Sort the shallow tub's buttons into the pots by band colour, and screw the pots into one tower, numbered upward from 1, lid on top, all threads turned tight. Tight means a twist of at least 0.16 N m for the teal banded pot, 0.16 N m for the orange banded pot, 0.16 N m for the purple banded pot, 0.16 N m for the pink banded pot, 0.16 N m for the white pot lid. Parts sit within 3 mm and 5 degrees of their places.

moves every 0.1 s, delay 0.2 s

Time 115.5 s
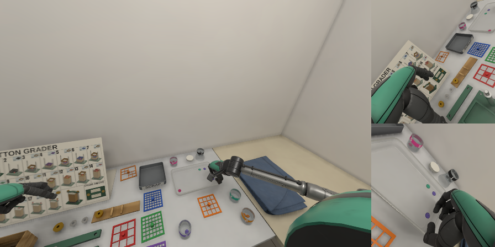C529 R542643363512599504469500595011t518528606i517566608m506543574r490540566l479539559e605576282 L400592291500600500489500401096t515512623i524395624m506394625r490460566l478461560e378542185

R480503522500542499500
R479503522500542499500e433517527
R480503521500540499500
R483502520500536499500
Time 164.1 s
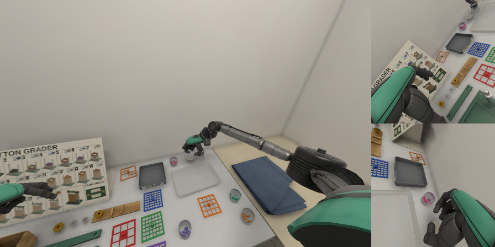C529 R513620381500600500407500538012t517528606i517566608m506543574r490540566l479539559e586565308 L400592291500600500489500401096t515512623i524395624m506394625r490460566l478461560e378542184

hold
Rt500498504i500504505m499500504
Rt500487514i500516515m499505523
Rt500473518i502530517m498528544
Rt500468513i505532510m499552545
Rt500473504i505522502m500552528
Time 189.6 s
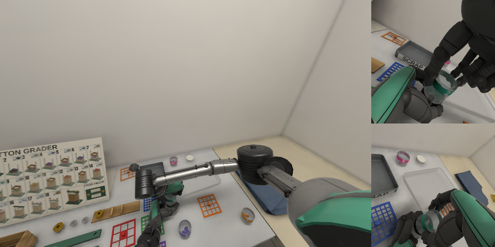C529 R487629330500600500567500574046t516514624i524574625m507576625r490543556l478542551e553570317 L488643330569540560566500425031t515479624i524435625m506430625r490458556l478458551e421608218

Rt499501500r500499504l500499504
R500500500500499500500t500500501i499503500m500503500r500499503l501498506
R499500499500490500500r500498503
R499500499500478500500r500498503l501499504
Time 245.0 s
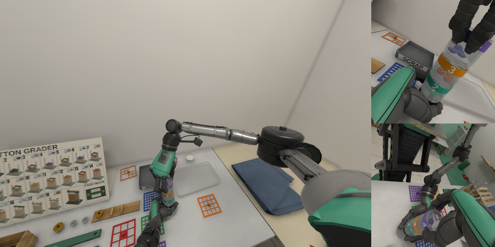C529 R485608328500600501450501413039t515518624i524570625m506573625r489543556l478542551e566555320 L488644330569541560566500425024t516475623i524438624m507433624r489456556l478458551e421608218

R499506500499556500500e538492484
R499506501500553500500e530491486
R499506501500549501500
R499506501500546501500e514494493
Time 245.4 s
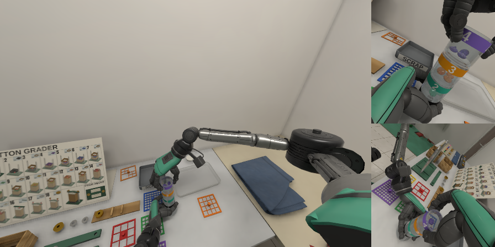C529 R484608328501600500403501474039t514517624i524570625m507573625r489543556l478542551e583553314 L488644330569541560566500425024t516475623i524438624m507433624r489456556l478458551e421608218

R499506501499545500500e506498497
R499506501499545500500e499505500
R499505502500549500500e491511504
R500505503501553500500t503522496i499493499e480515509
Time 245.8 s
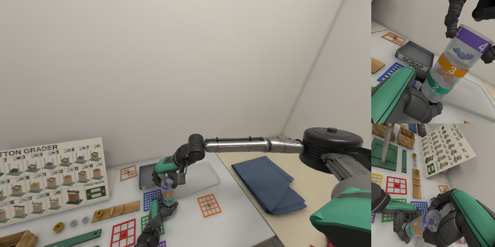C529 R484608329501600500407501537039t514517624i524570625m507573625r489543556l478542551e589551311 L488644330568541560566500425024t516475623i524438624m507433624r489456556l478458551e421608218

R500505503501556500500e467517514
R500505503501557500500e457519515
R500504503501557500500e450519514
R501504503500557500500e447519510
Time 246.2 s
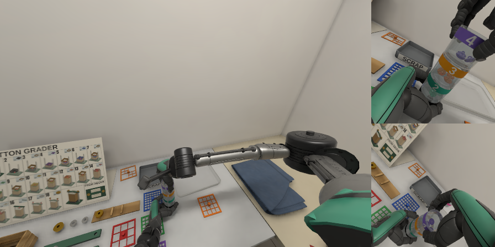C529 R484608329500600500456500590039t514517624i524570625m507573625r489543556l478542551e582555314 L488644330568541560566500425025t516475623i524438624m507433624r489456556l478458551e421608218

R501505502500557499500e447514508
R502505501500555499500e449491510
R502504500500545498500t504522496m499489497e458472511
R502503501500534498500e470467509
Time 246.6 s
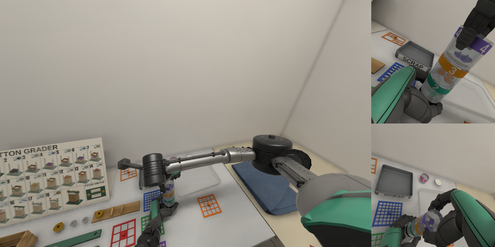C529 R484609330499600500532500595039t514517624i524570625m507573625r489543556l478542551e562562319 L488644330568541560566500425025t516475623i524438624m507433624r489456556l478458551e421608218

R502500501500520499500
R501497501e494488502
hold
hold
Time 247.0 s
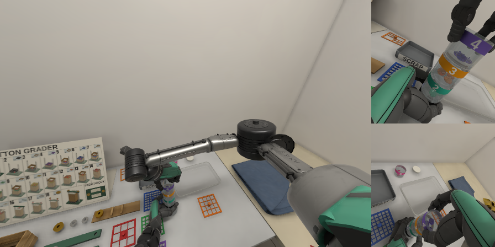C529 R484608330500600501567500574039t516518624i524570625m506573625r489543556l478542551e550551322 L488644330568541560566500425025t516475623i524438624m507433624r489456555l478458551e421608218

hold
R500500501t502523495i498491498m500488497
R500501502t501518497i499493499m500491498e500494501
Rt500506499i500498499m500497499
Rt500499500i500501500m500501500
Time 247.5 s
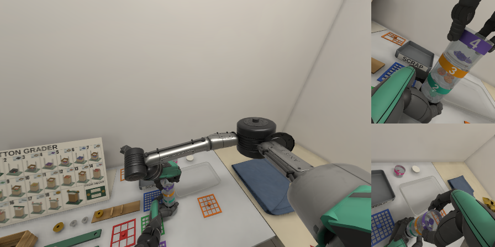C529 R484608330500600500567500574039t516518624i524571625m506573625r489543556l478542551e549550322 L488644330568541560566500425025t516475623i524438624m507433624r489456555l478458551e421608218

Rt500499500i500502500m500502500
Rt500499500i500502500m500502500
Rt500499500i500503500m500503500
Rt500496500i500507500m500505500r500499501l500499501 Lt499471490i499508498m498518492
Ri500507500r500499502l500500503
Rt499498500r500498506l500499504
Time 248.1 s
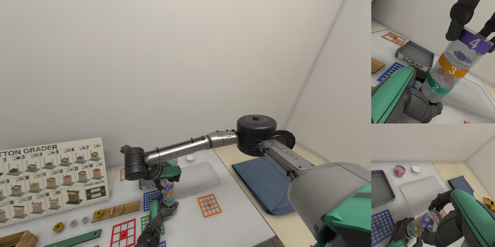C529 R484608330500600500567500574045t516514624i524573625m506576625r489543556l478542551e549548323 L488643330568541560566500425025t516475623i524438624m507433624r489456555l478458551e421608218

Rt499501500r500499504l502497504
R500500500500498500500t499499500i500503500m500503500r501497504l501498505
R500500500500489500500r501498504e506490501
R499500500500478500500t500499500
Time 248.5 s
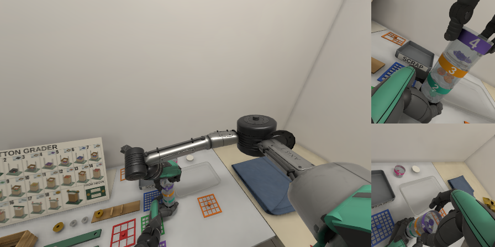C529 R484608330500600500567500574053t515511624i524580625m506580625r490541561l478540555e549548323 L488643330568541560566500425025t516475623i524438624m507433624r489456555l478458551e421608218

R499500500500464500500r500500502l501500502
R499500499499453500500r500501501e536484498
R499500498499447500500r500501501
R499499498500446500500
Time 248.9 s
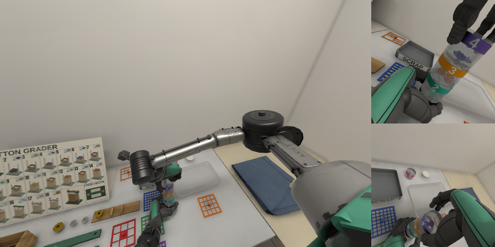C529 R484608330500600500543500590057t515511624i524582625m506583625r491539564l479539559e554544323 L488643330569541560566500425025t516475623i524438624m507433624r489456555l478458551e421608218

R499500497500445501500r499501501e551492487
R499500498499445501500
R499500498499445501500e542492483
R500499498499447501500
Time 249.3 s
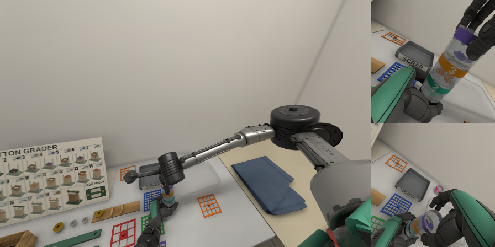C529 R483608329501600500470500595057t515511624i524582625m506583625r490540565l479539560e572539320 L488643330569541560566500425025t516475623i524438624m507433624r489456555l478458551e421608218

R500499499499453501500
R500500500499459501500
R500500501500462501500
R500500501500463501500
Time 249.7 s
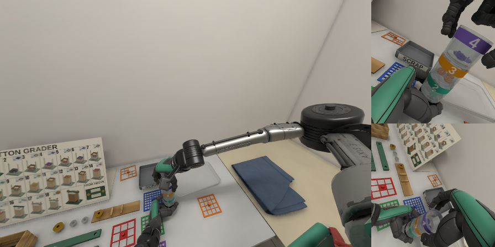C529 R483609328501600500413501550057t515511624i524582625m506583625r490540566l479539560e585536314 L488643330568541560566500425025t516475623i524438624m507433624r489456556l478458551e421608218

R500499501500463501500e492499504
R500499500499461501500
R500499499499457500500
R501501498499452500500
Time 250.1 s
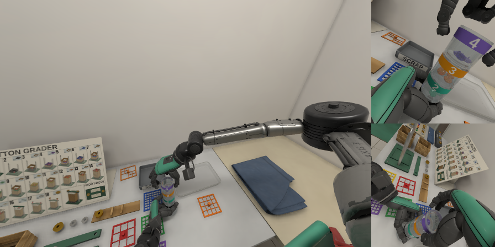C529 R483609328501600500400501500057t515511624i524582625m506583625r490540566l479539560e585535314 L488643330568541560566500425025t516475623i524438624m507433624r489456555l478458551e421608218

R501500499500448501500e468512513
R501500500499446501500
R500499500500446500500
R501501500500445499500e453504510
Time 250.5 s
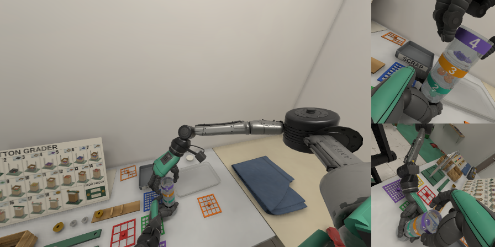C529 R484609328500600500421500439057t515511624i524582625m506583625r490540566l479539560e576541318 L488644330568541560566500425025t516475623i524438624m507433624r489456555l478458551e421608218

R501500501500445499500
R501499502500447499500e454498504
R501500502500456499500
R501500502501468499500t500503500i500497500m500498500
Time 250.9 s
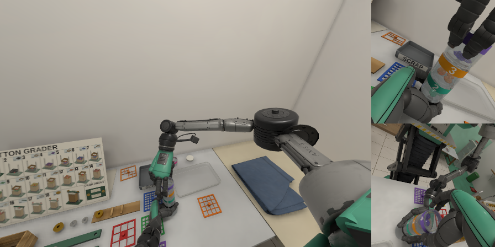C529 R484609328499600500486499401057t515511624i524582625m506583625r490540566l479539560e558543323 L488644330568541560566500425025t516475623i524438624m507433624r489456555l478458551e421608218

R501501501501482499500t500505500i500495500m500495500
hold
Rt500505500i500495500m500495500
Rt500504500i500495500m500495500
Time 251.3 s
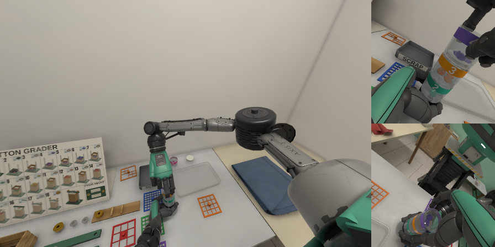C529 R484609328500600499533500406052t515513624i524580625m506581625r490540566l479539560e547543323 L488644330569541560566500425025t516475623i524438624m507433624r489456556l478458551e421608218

Rt500499500i500495500
Ri500495500m500496500
Ri499501500m500495500
hold
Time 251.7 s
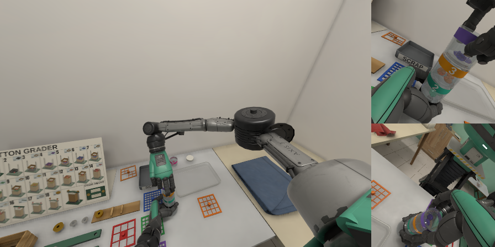C529 R484609328500600500534500406044t515515625i524574625m506575625r490540566l479539560e547543323 L488644330568541560566500425025t516475623i524438624m507433624r489456556l478458551e421608218

Rt500505500i499498500m500499500
Rt501514498i500492499m500496498r500500498l500500498
Rt501523496i499488498m500492497r500500497l500500497
R500500500500502500500t502524495i499488497m500489496l501500497
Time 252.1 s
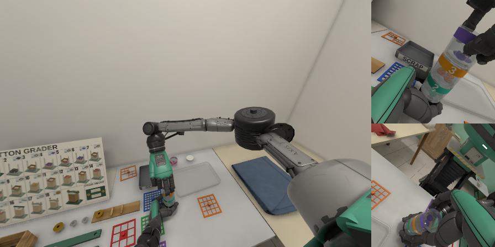C529 R484609328500600500534500406045t515513625i523574625m506572625r490540566l479539560e547543323 L488644330569541560566500425025t516475623i524438624m507433624r489456555l478458551e421608218

R500500500500510500500t501524495i499486497m500488497r500500497l501500497e507498500
R499500500500522500500r500500497
R499500501500536500500t502524495l500500498
R499500501500547501500t503517497i498491498m500492497r500500497l500500498e540500498
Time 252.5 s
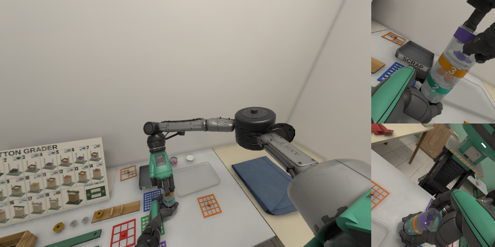C529 R484609328500600500528500404040t515517624i524572625m506572625r490540563l479539557e548542323 L488644330569541560566500425025t516475623i524438624m507433624r489456556l478458551e421608218

R500501501500553501500t503518497m500491497l500501498
R500501501500555501500t504521496i498489498m500490497r500501497l500501498e549496492
R499501501500555500500t503523496i498488498m500489497l500501498
R499501502500554500500t503524495i498487497r500501498l500501498
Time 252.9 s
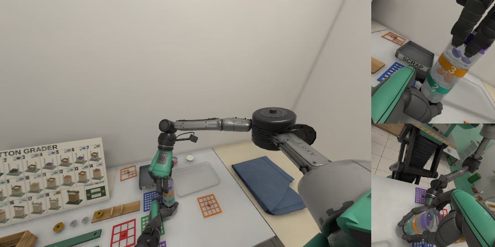C529 R484609328500600500469500405041t514516624i524572625m506572625r490540559l479540554e561542322 L488643330569541560566500425025t516475623i524438624m507433624r489456555l478458551e421608218

R500501502501553501500r500501498e538489486
R501501502501551501500l500501499
R501501501500546501500e522478489
R501501501500540501500t503524495r500502499
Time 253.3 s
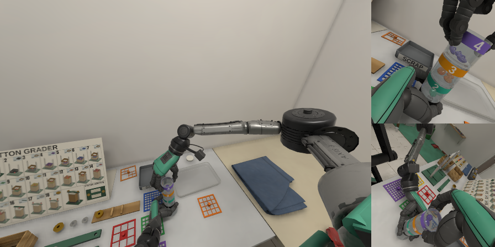C529 R484609329501600500412501453040t515516624i524571626m507572625r490541557l478541552e579540317 L488644330569541560566500425025t516475623i524438624m507433624r489456556l478458551e421608218

R500501501500536500500e508487496
R500501501500535500500
R500501501500535500500
R501501501500536500500
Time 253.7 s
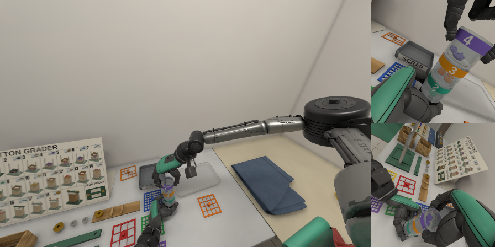C529 R484609330500600500400500510040t515516624i524571626m507572625r490543556l478542551e585532314 L488644330569541560566500425025t516475623i524438624m507433624r489456556l478458551e421608218

R501501501500542500500
R500501502501548500500
R500501502501552500500
R501501502501554500500t504524495e460507516
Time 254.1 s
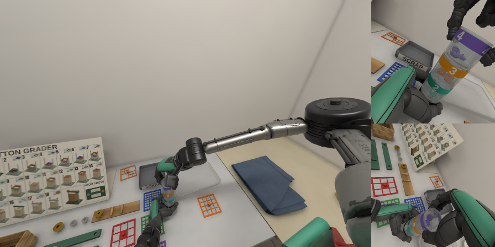C529 R484609329500600499419501558040t515516624i524571626m507572625r490543556l478542551e585533314 L488643330568541560566500425025t516475623i524438624m507433624r489456556l478458551e421608218

R501501501501555499500
R501500501501555499500e447508514
R501501500501548499500
R502500500501537498500t508524495m499488496
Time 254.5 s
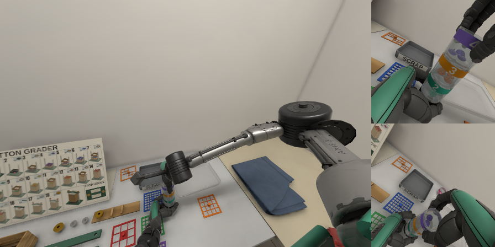C529 R485610330499600499479500598040t514516624i524571626m507572625r490543556l478542551e571538320 L488644330569541560566500425025t516475623i524438624m507433624r489456556l478458551e421608218

R502500501500523498500
Rt512525495
R501500500
Rt514525495e496497500
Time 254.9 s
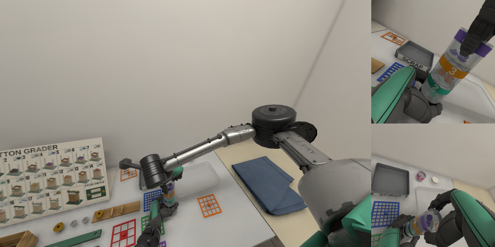C529 R485609330500600500531500595040t510516624i525570625m507572625r490543556l478542551e558541323 L488644330569541560565500424025t515476623i524438624m507434624r489456556l478458551e421608218

hold
Rt515525495
hold
Rt516525495
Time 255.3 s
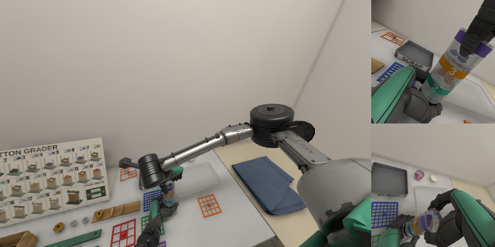C529 R485609329500600500532500595040t510516624i525570625m507572625r490543556l478542551e557540323 L488644330569541559565500424025t514476623i524439624m507434624r489456556l478458551e421608218

R500500502t513523495i497489497m499489496
Rt507510499i499495499m499495499
Rt499500500i500501500m500501500
R500500501501502500500t500499500
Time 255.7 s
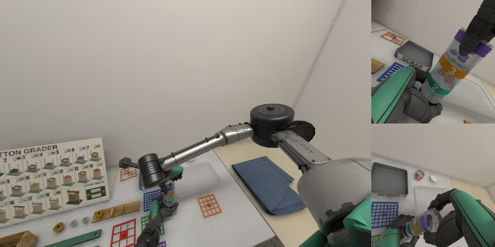C529 R485609330500600500532500595040t511516624i525570625m507572625r490543556l478542551e557540323 L488644330569541559565500424025t514476623i524438624m507434624r489456556l478458551e420608218

Rt501499500i500502500m500502500
Rt501499500i500502500m500503500
Rt501497500i500504500m500504500
Rt503494500i499510500m500508500r500498504l501498502
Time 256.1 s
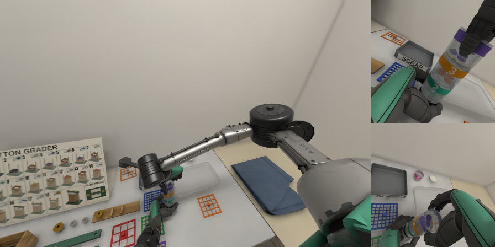C529 R485609330500600500533500594045t510513624i525572625m507573625r490543556l478542551e557540323 L488644330569541560566500425025t515476623i524438624m507434624r489456556l478458551e421608218

Rt505495500l501497503
Rt504498500r500498507l501498505
Rt502502500 Lt501470490i498508497
R500496500t501503500
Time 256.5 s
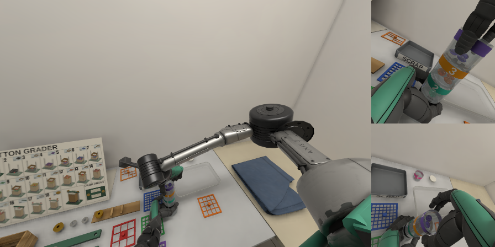C529 R485609330500600500533499594058t513508624i524581625m507581625r490541559l479539553e557540323 L488644330569541560566500425025t515476623i524438624m507434624r489456556l478458551e421608218

R500491500r500500502l500500502
R500485500r500500502
R500480501i500501500m500501500l500500502
R500483505500499500500t500499500m500502500r500500502l500500502
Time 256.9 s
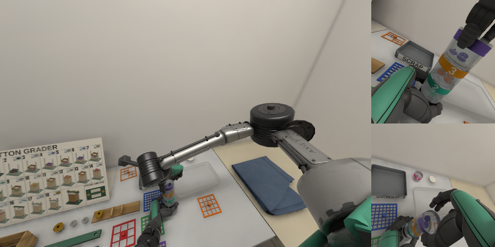C529 R485607330500600501533499594056t515511624i524582625m507582625r490541564l479539557e557540323 L488644330569541560566500425025t515476623i524438624m507434624r489456556l478458551e421608218

R500490512500497500500
R499497526500494500500
R499501539499491500500e513496498
R499507550500489500500e513498498
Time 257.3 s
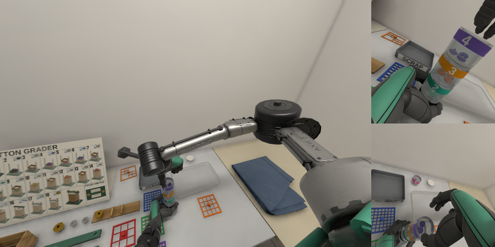C529 R485601333500600501531499595058t515510624i524583625m507583625r490541566l478539559e559537323 L488644330569541560566500425025t515476623i524438624m507434624r489456556l478458551e421608218

R499515557500487500500e512503498
R499524559500486500500e508509499
R500532558500486501500e502513500
R500539556501487501500e497518501
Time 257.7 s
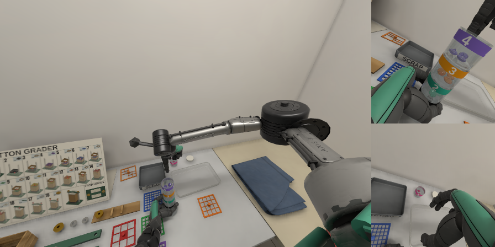C529 R485606354501600500515500599058t515510624i524583625m507584625r490541566l478539559e563537322 L488644330569541560566500425025t515476623i524438624m507434624r489456556l478458551e421608218

R499540556501487501500e491519501
R499540554501487500500e483520502
R499538552501488501500e480521501
R499533543501490501500
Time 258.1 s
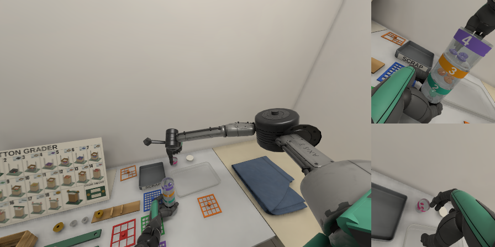C529 R485621377501600499496501600058t515510624i524583625m507584625r490541566l478539559e562543322 L488644330569541560566500425025t515476623i524438624m507434624r489456556l478458551e421608218

R499525533501492501500
R499515521501495501500
R499508510501497501500
R499503503501499500500
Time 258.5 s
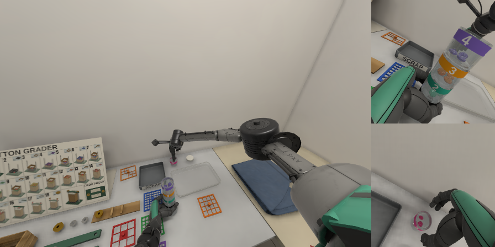C529 R485632393500600499483501599058t515510624i524583625m507584625r490541566l478539559e554551322 L488644330569541560566500425025t515476623i524438624m507434624r489456556l478458551e421608218

hold
hold
R498507500
R498514500
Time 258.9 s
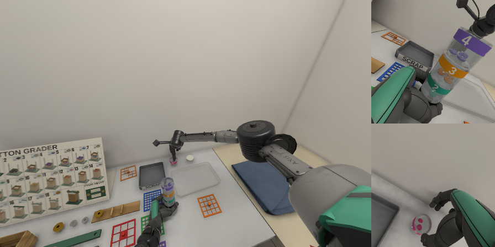C529 R485634395500600500482500598058t515510624i524583625m507584625r490541566l478539559e552553322 L488644330569541560566500425025t515476623i524438624m507434624r489456556l478458551e421608218

R498521500
R499523500
R499518500
R500511500
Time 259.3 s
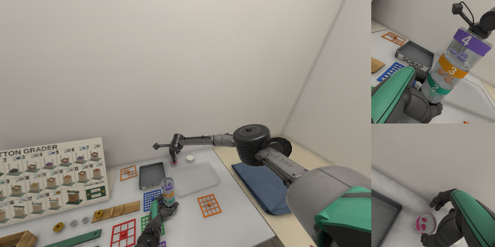C529 R484640395500600500482500598058t515510624i524583625m507584625r490541566l478539559e549556321 L488644330569541560566500425025t515476623i524438624m507434624r489456556l478458551e421608218

R499504501
R499502500t500504500i500497500m500497500
Rt500506500i500495500m500495500
hold
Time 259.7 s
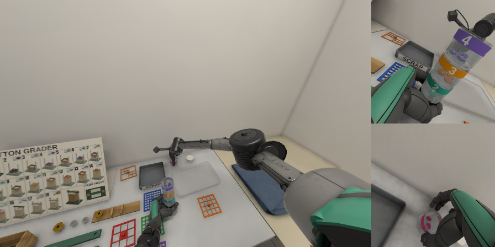C529 R484644395500600500482500598058t515510624i524583625m507584625r490541566l478539559e547559321 L488644330569541560566500425025t515476623i524438624m507434624r489456556l478458551e421608218

Rt500505500i500495500m500495500
Rt500504500i500495500m500495500
Rt500504500i500495500m500495500
Rt500504500i500495500m500498500
